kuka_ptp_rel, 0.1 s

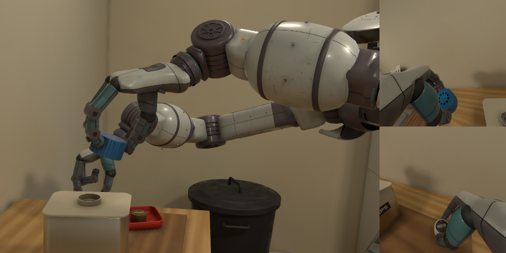R joints 83 51 -50 101 -133 68 -108, 853 -253 94, 16 39 -91, 93 -37 0, 22, tips 21 27 153, 23 86 155, 9 54 84. L joints 135 44 -93 97 52 -68 75, 907 171 344, 35 -6 -93, -92 -19 -33, 51, tips 21 -19 153, 30 -92 155, 6 -89 153. Torso joints 416. Camera 1111 974 528, -40 -90 -19, -92 39 6

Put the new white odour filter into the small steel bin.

R: PTP_REL {A1 1.59, A2 -1.68, A3 -0.25, A4 -0.15, A5 -0.30, A6 1.94, A7 0.70}
R: GRIP(7.3)
R: SET_middle({middle_x 0.0, middle_y -0.1, middle_z -1.3})
L: GRIP(36.1)
